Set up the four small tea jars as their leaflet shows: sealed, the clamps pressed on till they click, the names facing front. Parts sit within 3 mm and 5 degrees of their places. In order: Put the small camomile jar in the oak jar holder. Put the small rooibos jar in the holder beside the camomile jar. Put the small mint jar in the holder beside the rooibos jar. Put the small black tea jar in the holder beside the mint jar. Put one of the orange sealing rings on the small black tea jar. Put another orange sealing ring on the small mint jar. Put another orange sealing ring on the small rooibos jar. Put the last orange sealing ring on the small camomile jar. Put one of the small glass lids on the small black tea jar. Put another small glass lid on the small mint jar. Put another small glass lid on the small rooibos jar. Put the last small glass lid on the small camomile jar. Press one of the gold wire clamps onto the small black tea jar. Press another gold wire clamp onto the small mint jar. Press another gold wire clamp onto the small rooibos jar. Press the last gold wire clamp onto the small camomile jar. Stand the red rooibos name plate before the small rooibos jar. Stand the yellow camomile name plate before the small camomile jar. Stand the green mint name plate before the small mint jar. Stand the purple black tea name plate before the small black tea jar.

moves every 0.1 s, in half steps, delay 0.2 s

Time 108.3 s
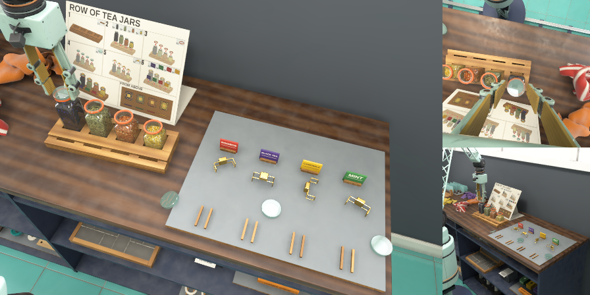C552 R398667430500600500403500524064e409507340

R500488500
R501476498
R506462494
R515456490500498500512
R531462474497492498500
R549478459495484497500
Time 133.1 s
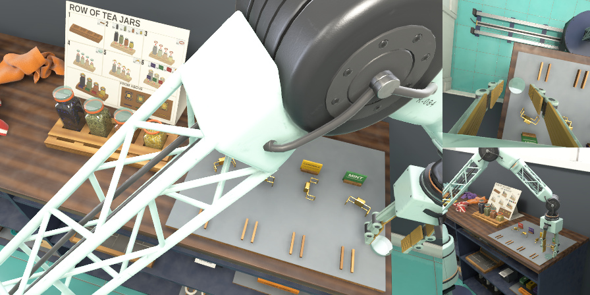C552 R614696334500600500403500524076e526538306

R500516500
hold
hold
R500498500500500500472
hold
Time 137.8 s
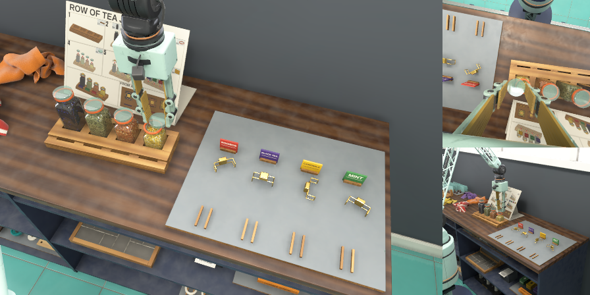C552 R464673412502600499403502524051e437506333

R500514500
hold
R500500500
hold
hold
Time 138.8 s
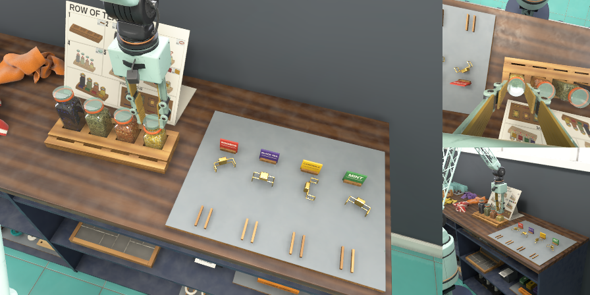C552 R462679414500600500403500524051e439507337

R500512500
R500508500
hold
hold
R500502500500500500512
hold
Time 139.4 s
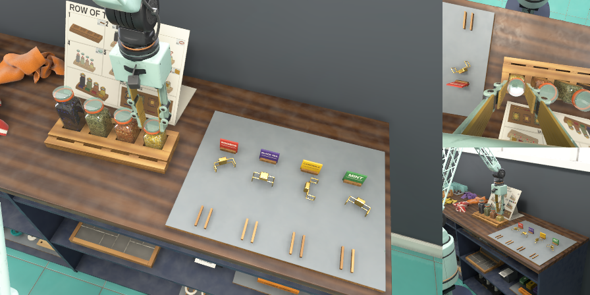C552 R462681414500600500403500524051e439508339

hold
hold
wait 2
R500490500
R503478499
R512464495
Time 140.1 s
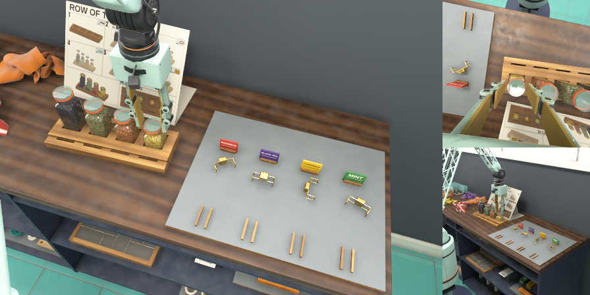C552 R462681414500600500403500524064e439508338

R526460492500500500476
R551470479
R578488469
R595504463498502499500
R602514459
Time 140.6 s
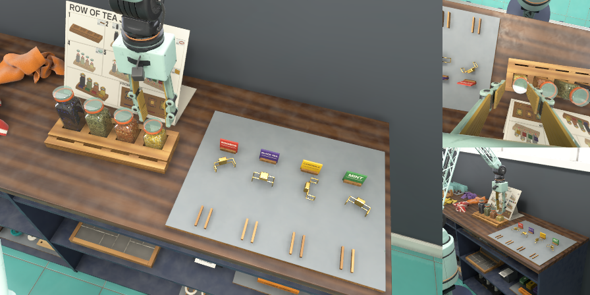C552 R469673411500600500403499524058e442505331

R602520459499502497500
R606522457499502497500
R605522459
R604522460499502495500
R604520460499504495500
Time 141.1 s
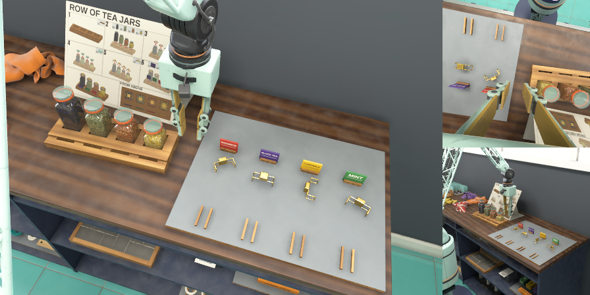C552 R498678399498600501403498525040e456508330

R605522459
R605524459
R602522459499502495500
R599520460
R593522463
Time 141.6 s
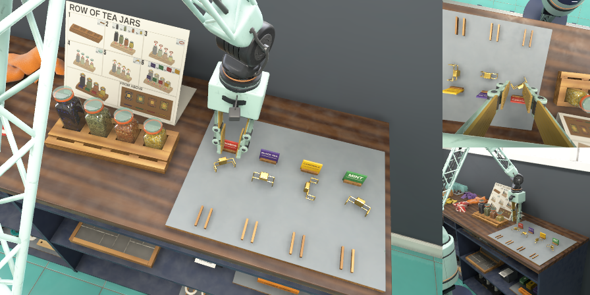C552 R522682390498600501404498527040e472512329

R574522471
R552524482
R528524491
R511522497
R500514500
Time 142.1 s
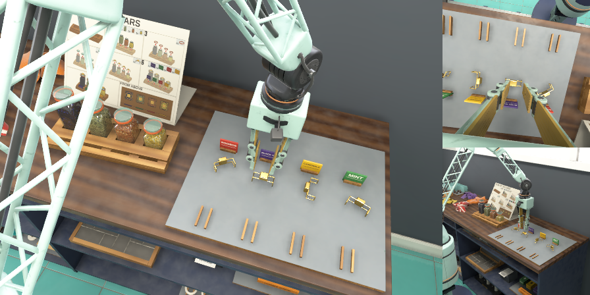C552 R541688382499600501404498528040e483517328

hold
hold
R500500500
hold
hold
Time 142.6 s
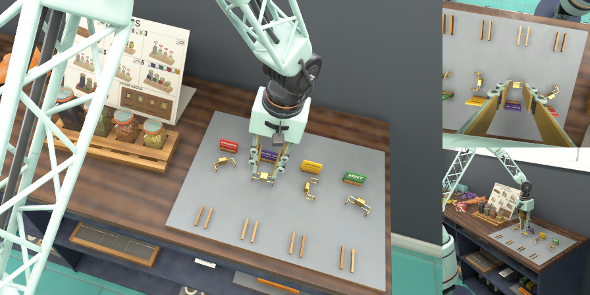C552 R542690382500600500404500528040e483517329

R500506500
R501514498500502500500
R501524498
R500528500
R500526500
R500518500
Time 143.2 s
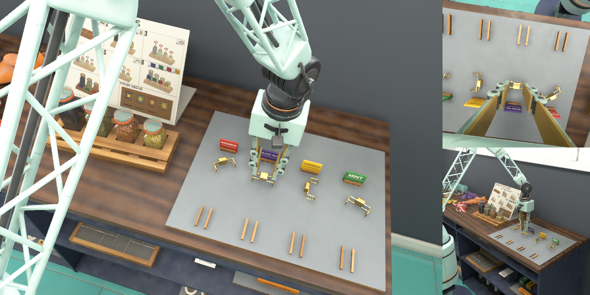C552 R542694382500600500404500529040e485519331

R500508500500502500500
hold
R500500500500500500500
R500500500
R500500500500500500473
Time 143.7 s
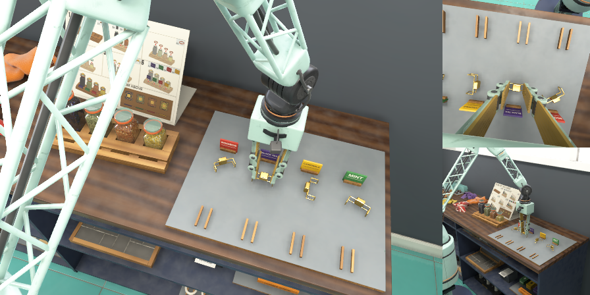C552 R542697382500600500404500529040e487520332

hold
hold
hold
hold
hold
hold
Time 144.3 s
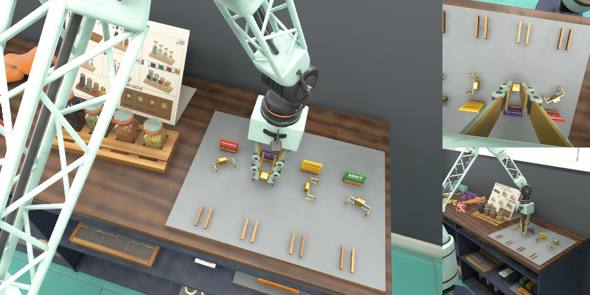C552 R542697382500600500404500529022e487520332

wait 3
R500490500
R497476501
R489456503
R474442508
R449436517
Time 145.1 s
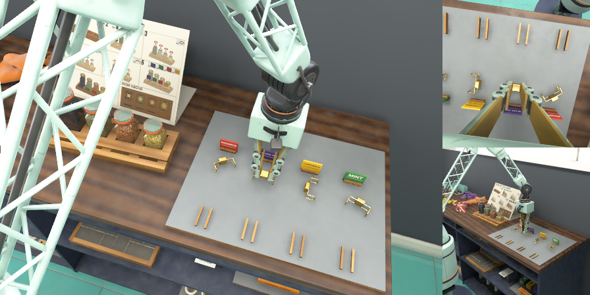C552 R541692382500600500404500529022e484518330

R425440526
R409452530
R400462533499498502500
R398472533
R397476535500498504500
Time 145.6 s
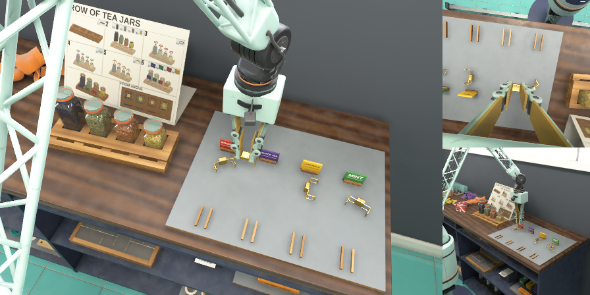C552 R522678389502600500404502529022e466509326

R397478535
R395478534501498505500
R395478534
R394478536501498505500
R394478536
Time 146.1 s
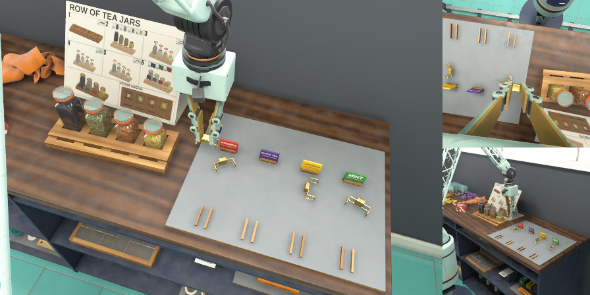C552 R495672397503600500404503528022e450505325

R395480534
R395478534
R394478536501498505500
R394478536
R396478537
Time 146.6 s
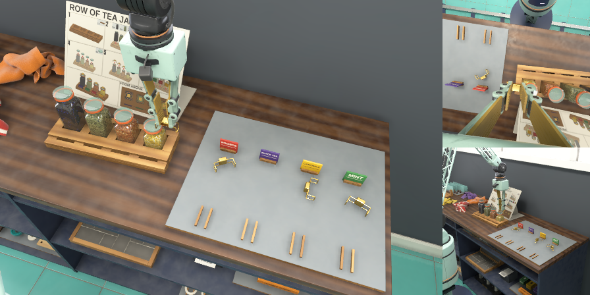C552 R468666406503600500404502527022e437502324

R397478535501498505500
R395480534
R394478536
R396478537499498506500
R394478536
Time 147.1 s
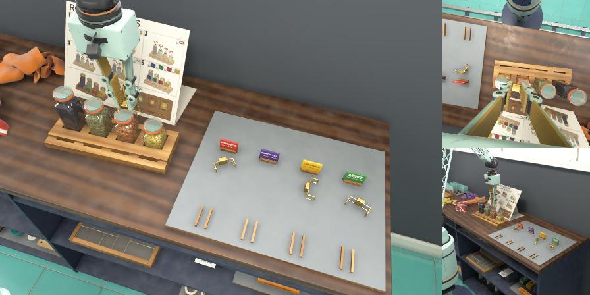C552 R438659416503600500403502526022e426501324

R393480538
R394480536
R397480535502498504500
R401482535
R409488530
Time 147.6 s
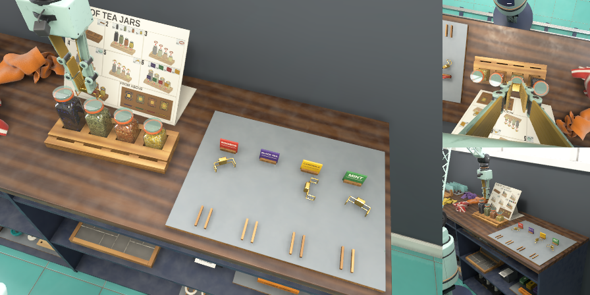C552 R414654424502600500403502525022e416502328

R430504525
R453516517
R477522512
R493522505
R502516501501500503500
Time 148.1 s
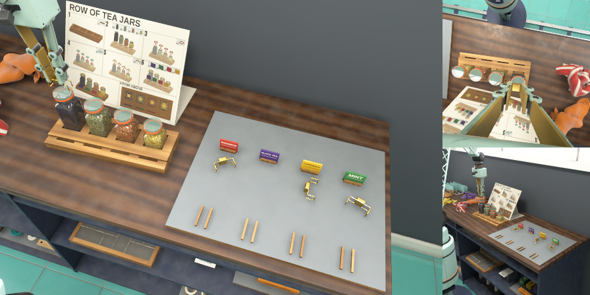C552 R398655429501600500403501524022e410504333

hold
R500500500
hold
hold
hold
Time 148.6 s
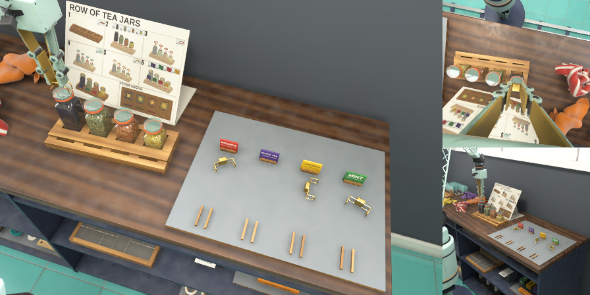C552 R398657430500600500403500524022e410505333

R500508500
R500514500
R500518500
R500518500
R500520500
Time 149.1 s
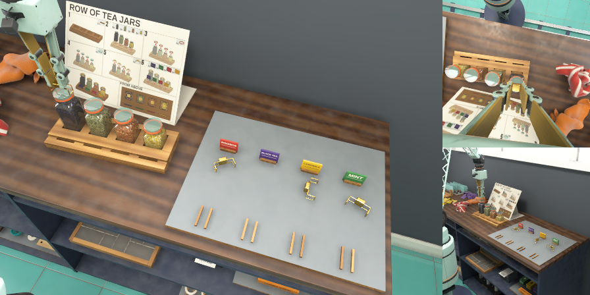C552 R398660430500600500403500524022e410505335

R500520500
R500516500
R500514500
R500508500
R500504500
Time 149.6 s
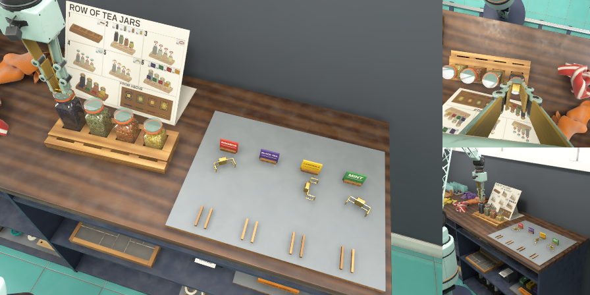C552 R398664430500600500403500524022e410506337

hold
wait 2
R500512500
R500522500
R500530500
R500534500
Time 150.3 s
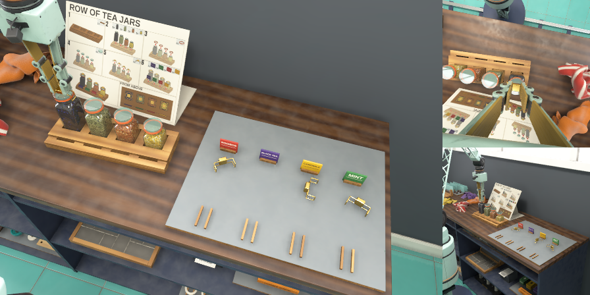C552 R398664430500600500403500524022e409506338

R500536500
R500532500
R500522500
R500510500
R500498500
R500488500
R500484500
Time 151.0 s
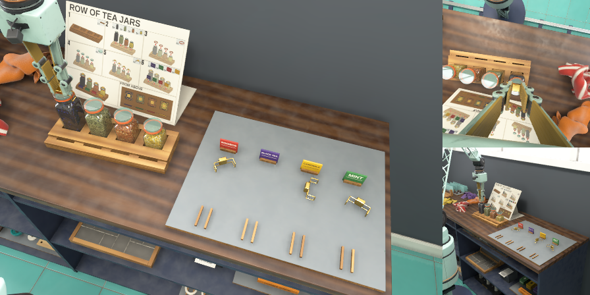C552 R398665430500600500403500524022e410507338

R500486500
R499492502
hold
hold
hold
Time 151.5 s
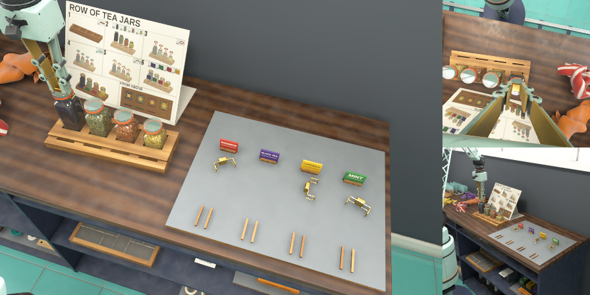C552 R398663430500600500403500524022e410506337

hold
R500504500
R500510500
R500512500
R501508498
hold
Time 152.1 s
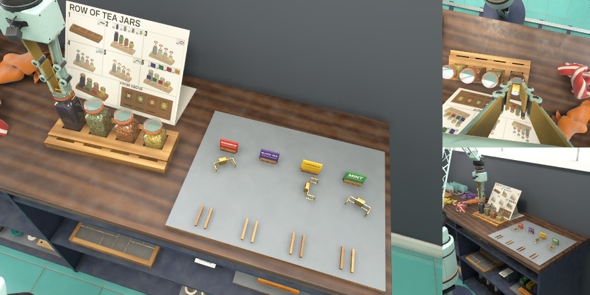C552 R398664430500600500403500524022e409507338

R500500500500500500513
hold
hold
hold
hold
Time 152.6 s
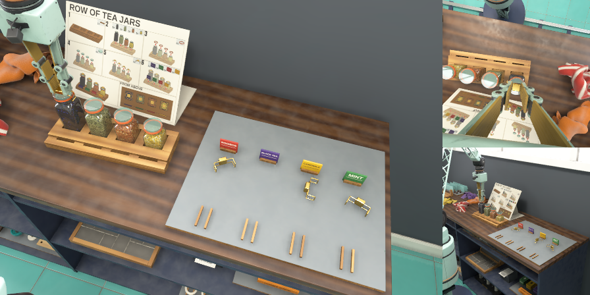C552 R398664430500600500403500524036e409507338

hold
R500490500
R503476499
R508456493
R520448489500498500540
R542456476500498500540
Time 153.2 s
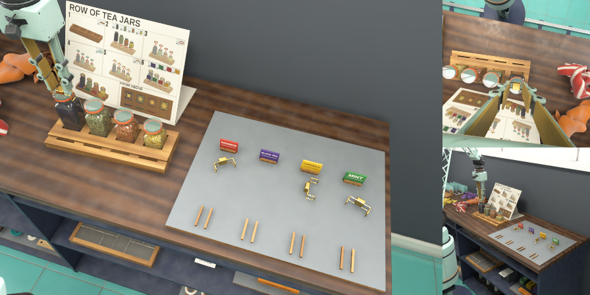C552 R399660429500600500403500524035e410505335

R567478465500496500540
R586502455500490500537
R598518450498486499500
R602530450498484499500
R606536452499482497500
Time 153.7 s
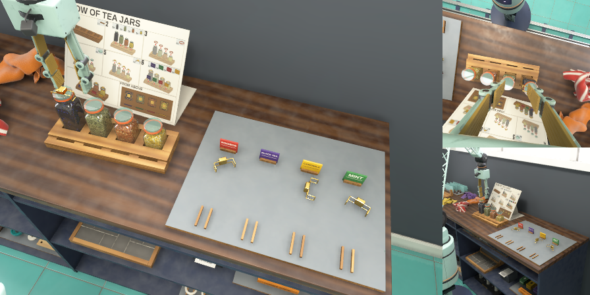C552 R416656420499600501402499518076e418501324

R604538456498480496500
R605538459498480496500
R605540461499480495500
R607540462499482495500
R608540465499482495500
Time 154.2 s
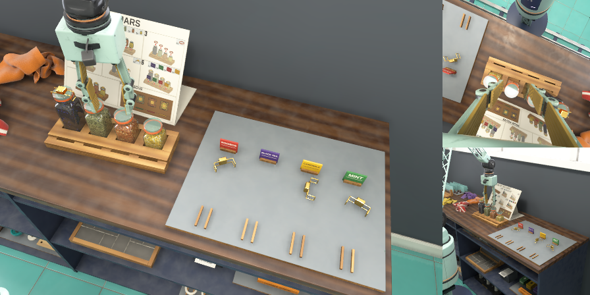C552 R443665409498600501400498500076e428501323

R610538469499480495500
R609538471499480495500
R610540473499480495500
R612542477499480495500
R611540479499482495500
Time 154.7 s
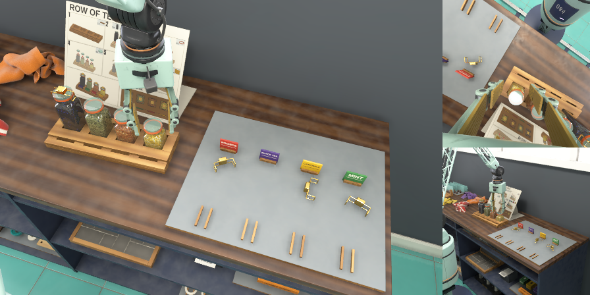C552 R471675401497600501402498483076e442504327

R612540482500482493500
R613538484500484493500
R609538487499488495500
R604538491499492495500
R586536494
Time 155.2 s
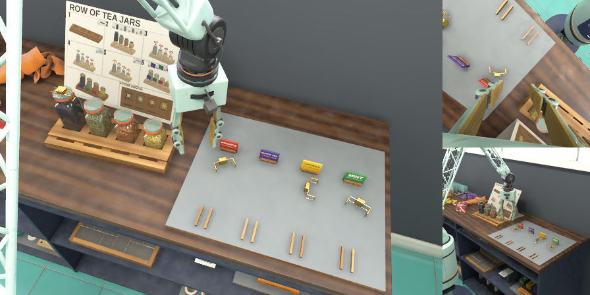C552 R502686396497600500405498468076e460510333

R562532496
R535528499
R513526501
R500516500500498496500
hold
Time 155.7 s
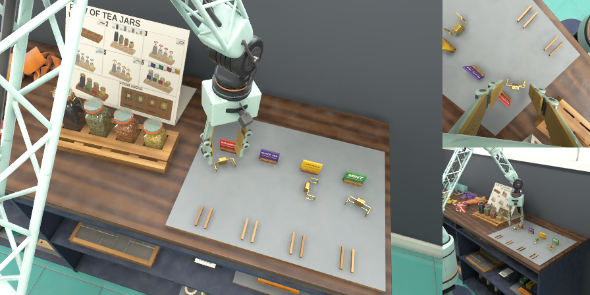C552 R514693395499600500406499467076e470516337

hold
hold
R503510499
R504520498
R503532499
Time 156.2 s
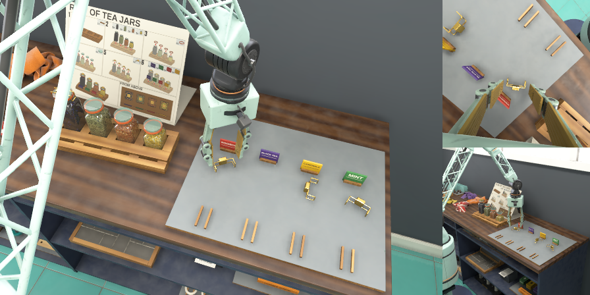C552 R514694395500600500406500466076e470516338

R500536500
R500530500
R501520498
R500508500
R500504500
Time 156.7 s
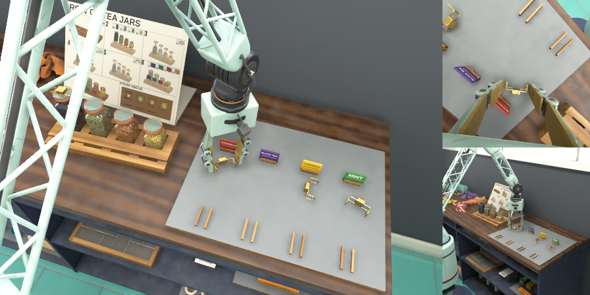C552 R514702395500600500406500466076e474519342

hold
R500500500500500500480
hold
hold
hold
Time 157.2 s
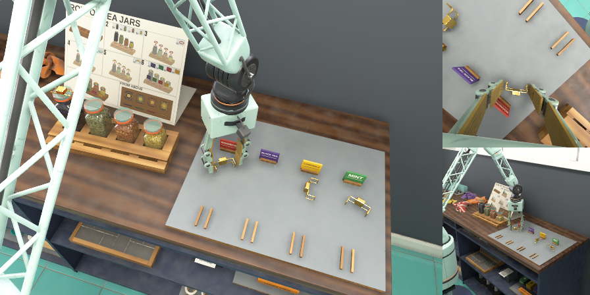C552 R514702395500600500406500466072e474520343

hold
hold
R500500500500500500495
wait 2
R498490499500498500500
R495484497
R493484496500492500500
R493494496500486500500
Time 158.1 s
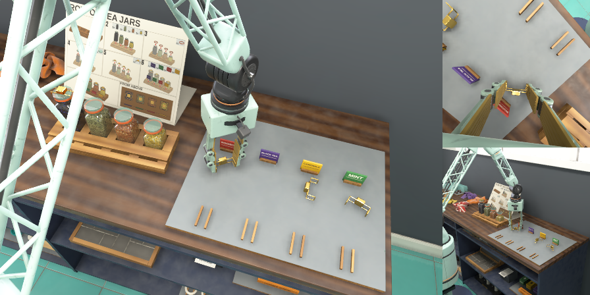C552 R514701395500600500406500465060e473519341

R493498496500480500500
R493498496500476500500
R490498497500472500500
R487498495499470502500
R484502491499474502500
